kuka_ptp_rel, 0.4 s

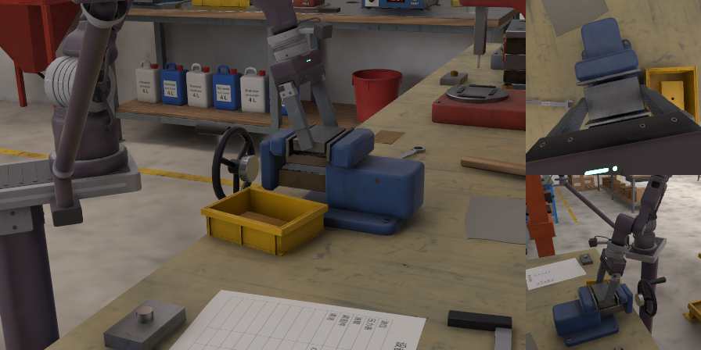R joints -39 33 -35 115 6 27 -130, 512 -19 143, 23 -23 -95, -71 -71 0, 100. Camera 20 -1264 527, 28 90 -32, 95 -31 -4

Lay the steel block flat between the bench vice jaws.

PTP_REL {A1 1.17, A2 1.79, A3 1.41, A4 0.71, A5 0.75, A6 -2.55, A7 -0.16}
GRIP(85.9)
